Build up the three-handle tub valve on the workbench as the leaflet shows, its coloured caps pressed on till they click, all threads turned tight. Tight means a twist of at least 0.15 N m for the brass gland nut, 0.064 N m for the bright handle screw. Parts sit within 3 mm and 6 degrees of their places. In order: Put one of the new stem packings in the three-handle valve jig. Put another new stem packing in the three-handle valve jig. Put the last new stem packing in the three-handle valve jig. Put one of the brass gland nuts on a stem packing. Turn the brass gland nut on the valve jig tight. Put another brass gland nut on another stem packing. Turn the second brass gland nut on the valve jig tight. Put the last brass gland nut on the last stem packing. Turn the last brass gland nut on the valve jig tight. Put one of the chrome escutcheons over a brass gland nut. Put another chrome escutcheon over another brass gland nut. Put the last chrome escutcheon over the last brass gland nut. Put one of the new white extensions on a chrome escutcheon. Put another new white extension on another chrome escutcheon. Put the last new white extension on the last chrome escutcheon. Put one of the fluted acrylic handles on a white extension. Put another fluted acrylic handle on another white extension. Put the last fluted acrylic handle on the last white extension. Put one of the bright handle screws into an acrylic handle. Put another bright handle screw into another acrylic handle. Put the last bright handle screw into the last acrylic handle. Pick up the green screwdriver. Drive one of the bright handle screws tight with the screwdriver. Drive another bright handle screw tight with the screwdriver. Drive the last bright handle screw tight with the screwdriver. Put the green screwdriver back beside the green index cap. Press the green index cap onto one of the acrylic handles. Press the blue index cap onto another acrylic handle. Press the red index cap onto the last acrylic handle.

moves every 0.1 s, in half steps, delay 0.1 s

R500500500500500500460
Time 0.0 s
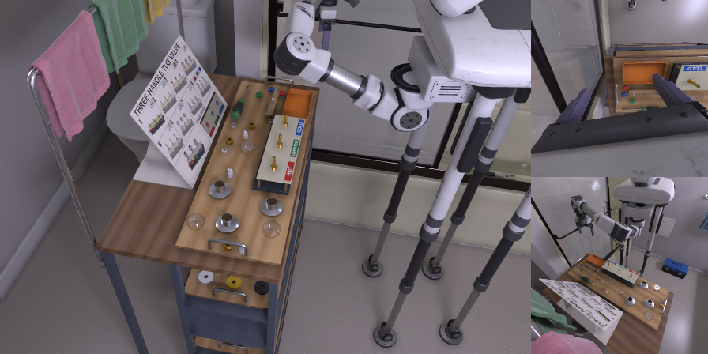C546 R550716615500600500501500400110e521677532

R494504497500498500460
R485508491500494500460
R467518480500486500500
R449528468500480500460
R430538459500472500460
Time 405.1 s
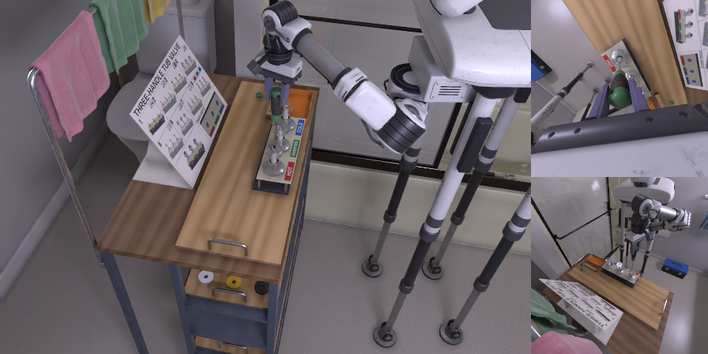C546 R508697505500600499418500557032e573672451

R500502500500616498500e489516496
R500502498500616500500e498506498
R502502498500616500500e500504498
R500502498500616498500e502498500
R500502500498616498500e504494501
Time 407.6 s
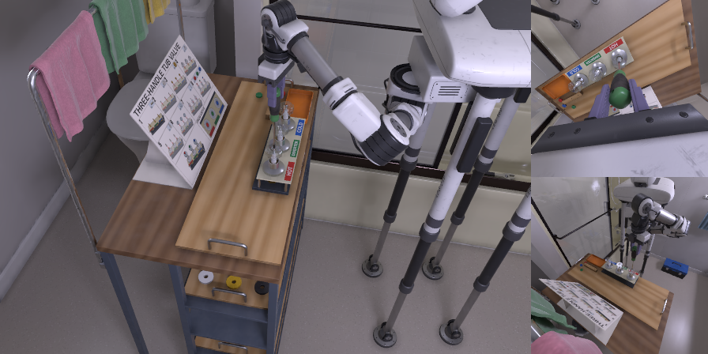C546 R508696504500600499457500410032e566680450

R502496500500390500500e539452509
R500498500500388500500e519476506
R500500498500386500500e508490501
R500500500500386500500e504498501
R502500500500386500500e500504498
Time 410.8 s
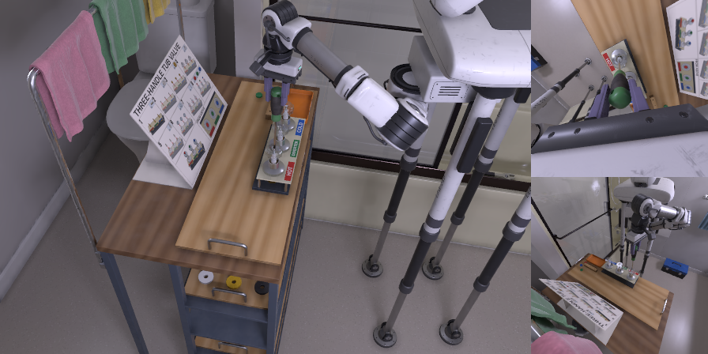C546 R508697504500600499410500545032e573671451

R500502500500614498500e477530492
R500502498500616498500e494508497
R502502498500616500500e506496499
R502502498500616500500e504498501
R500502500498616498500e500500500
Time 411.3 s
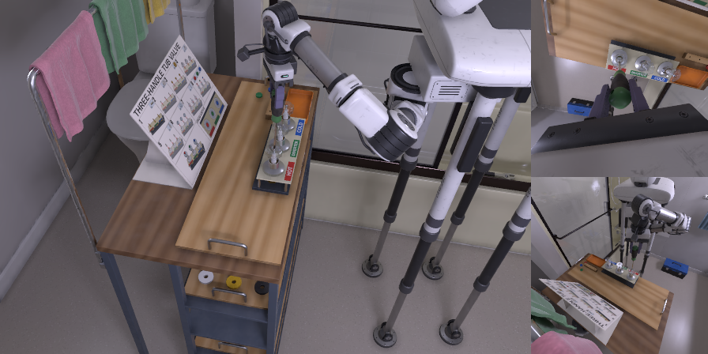C546 R509697504499600500484500599032e569676450

R500502500498616498500e498498502
R500502498498616498500e502496500
R500502498500616498500e496506499
R498502498500616498500e496506499
R498502498500616500500e500500500
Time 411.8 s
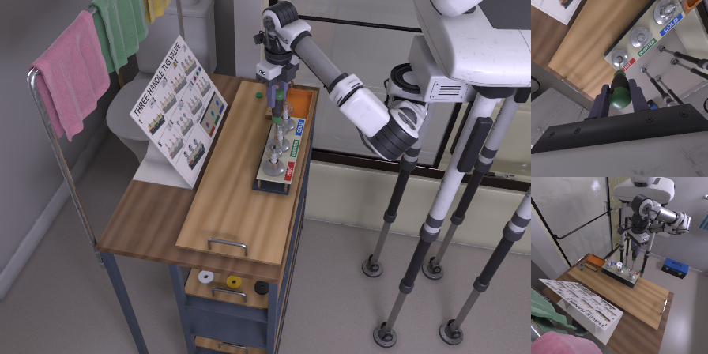C546 R509697504500600499575501566032e569676450

R500502500498614500500e502496500
R500502500498614500500e500500500
R498502500498616500500e500500500
R498502498500616500500e504496501
R498502500500616500500e504496501
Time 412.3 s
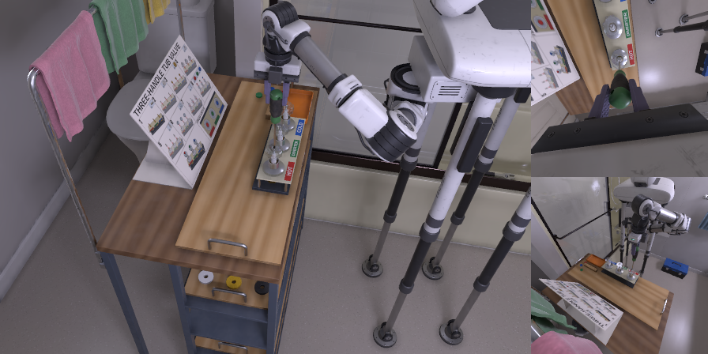C546 R508697504500600499596500472032e569677450

R498502500498616500500e500500500
R498502500498616500500e500496502
R500502500500616500500e496504499
R500502500500616500500e492510499
R500502500498616500500e494506499
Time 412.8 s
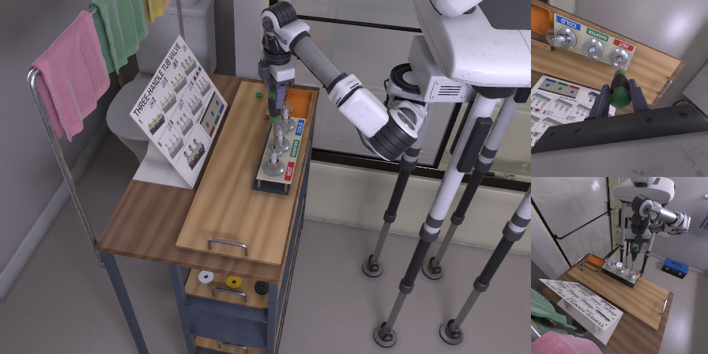C546 R508697504500600500527500404032e569676450

R498502500498616500500e488514498
R500498500500586500500
R498492500500536500500
R500488500500478500500
R502490500498428502500e531458508
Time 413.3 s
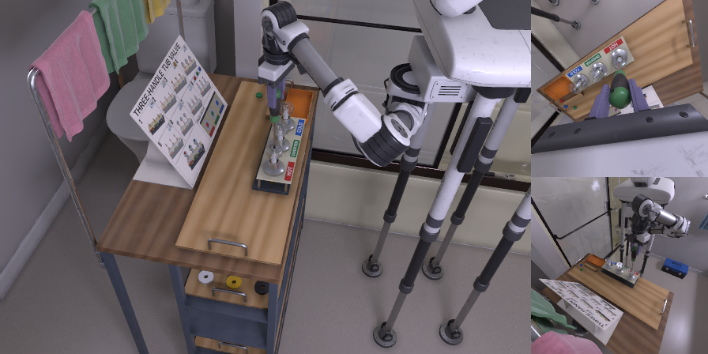C546 R508696504500600500452500412032e566680449

R502496500500398500500
R500500500500388500500e533458510
R500500500500386500500e515482505
R500498500500386502500e502498500
R500498498500386502500e498504498
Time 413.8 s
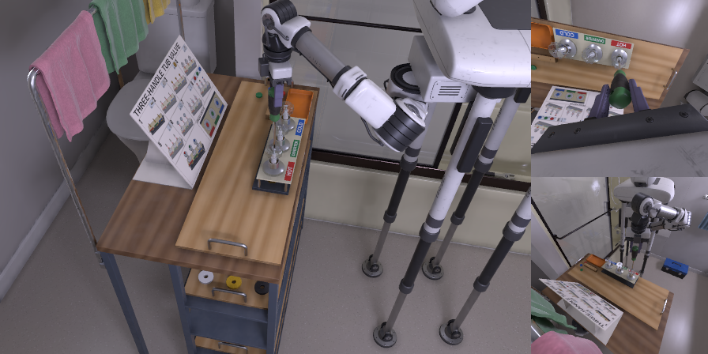C546 R508695504500600499530499405032e572671452

R500500498502386500500e500500498
R502500500502386500500e500500500
R502500500500386500500e498504500
R502500500500386500500e498504500
R500500500500386500500e500498500
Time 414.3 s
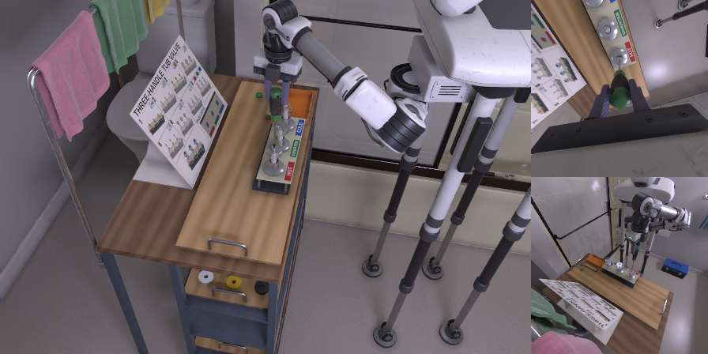C546 R508695504500600499596500474032e572671451

R500498500500386500500e502496500
R500498500500386500500e502498500
R500500500500386502500e502500500
R500500502500386502500e504496501
R502500502500386500500e500500500
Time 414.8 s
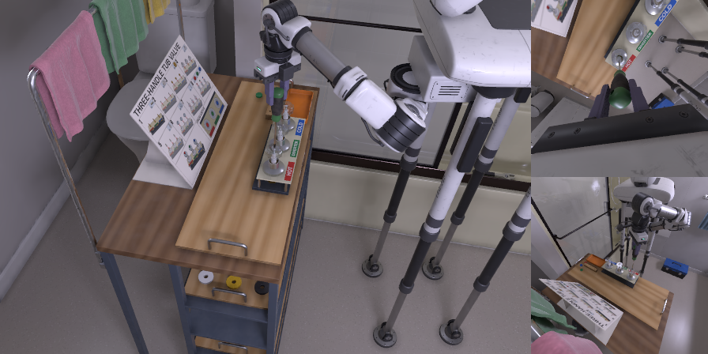C546 R508695504500600499575501566032e573671451

R502500500500386500500e500500500
R500500500500386500500e502498500
R498498500500386500500e502498500
R500498502500386500500e496502499
R500500502500386500500e498502500
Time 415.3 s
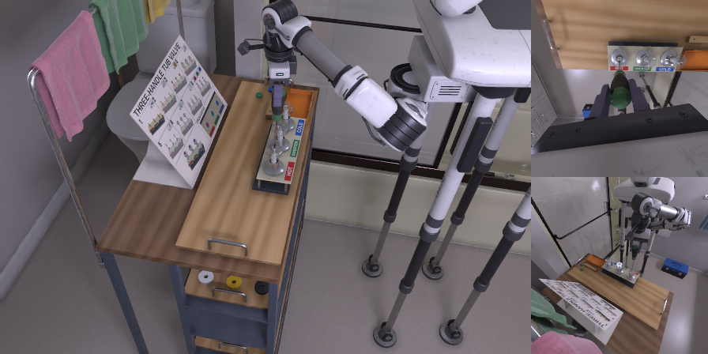C546 R509695504500600499485501599032e573670451

R500500500500386500500e502498500
R500500500500386500500e504496503
R498502500500410500500e504496501
R498510500500452500500
R500512500500510500500
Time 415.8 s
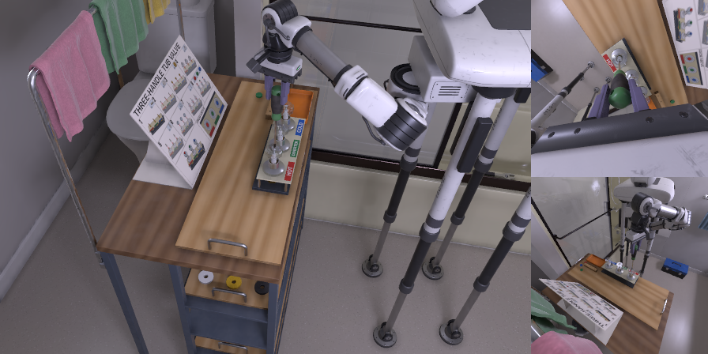C546 R508696505500600500411500546032e573670452

R502508500500564500500
R500502500500598500500
R500502500500610500500e483522495
R500502498500610500500e492512497
R502502498500612500500e500504498
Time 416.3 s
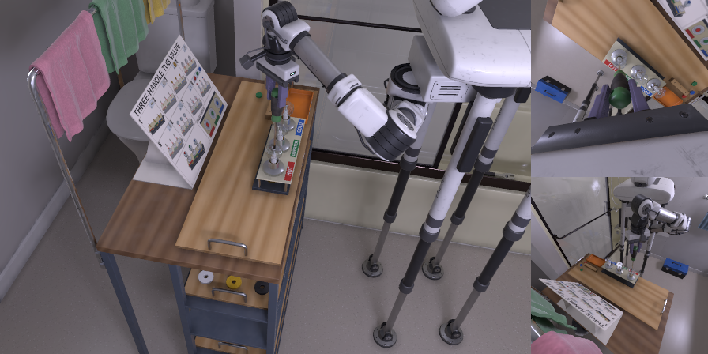C546 R508697505500600499445501583032e569676450

R500502498500612500500e502500500
R500502500500612498500e504494503
R500502500498610498500e498502500
R500502500498610500500e498502500
R500502498500612498500e500500500
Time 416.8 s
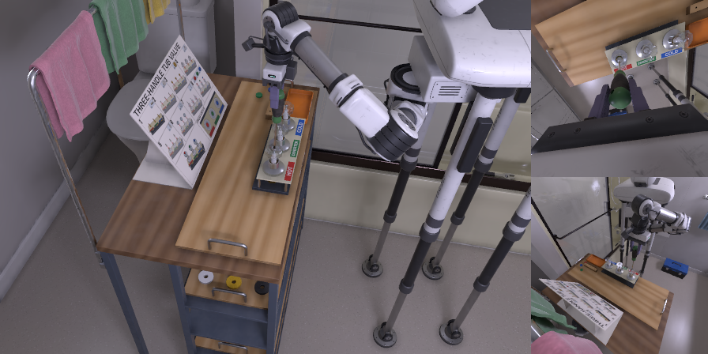C546 R509697504500600499537501593032e569676450

R498502498500612498500e500500500
R498502498500612500500e502498500
R500502500498610500500e504494501
R500502500498610500500e498502500
R498502500498612500500e498502500
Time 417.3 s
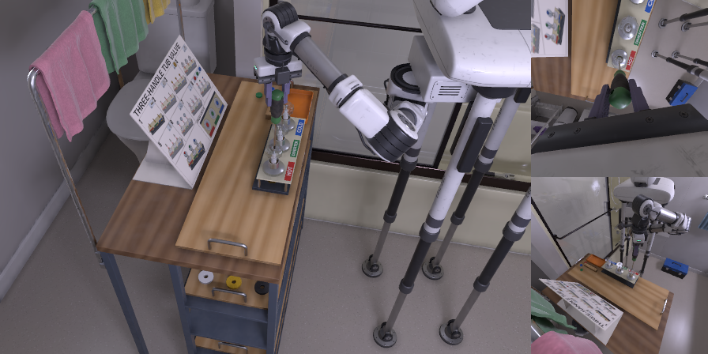C546 R508697504500600500598500521032e569676450

R498502498500612498500e502498500
R498502498500612500500e504494501
R500502500498610500500e498502500
R498502500498610500500e496502501
R498502500498596500500e494504501
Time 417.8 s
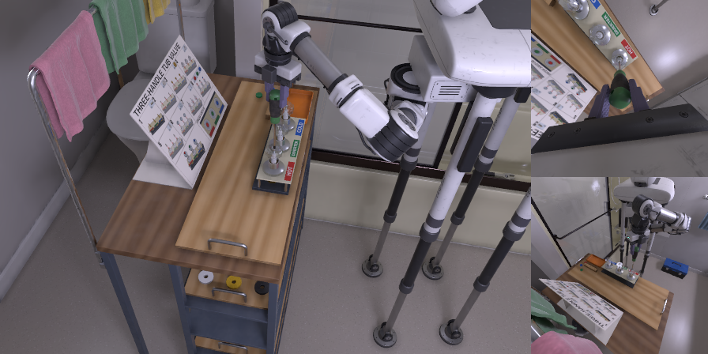C546 R508697504500600500573500432032e569676450

R498502500500568500500e498502500
R500502502500542500505e502498500
hold
hold
hold
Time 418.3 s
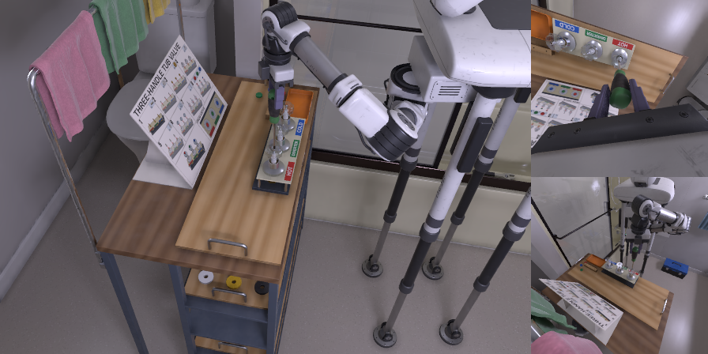C546 R508697504500600499530499405033e569676450

hold
hold
hold
R500500500500492500500
R500498500500482500500
R500490500500484500500
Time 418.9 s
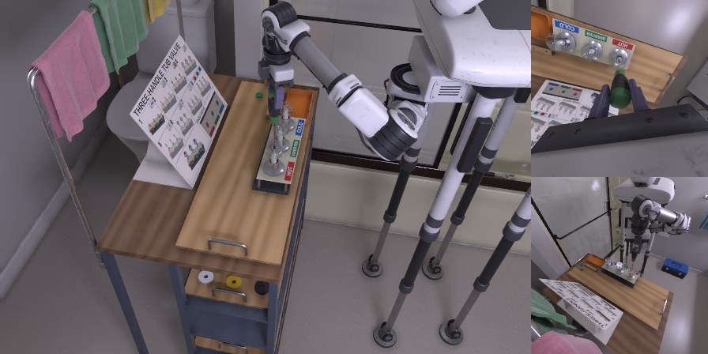C546 R508697504500600499532499405033e569676450

R500480502
R495478515502494498500
R488484532504490499500
R474490562507484497500
R464494587511476496500
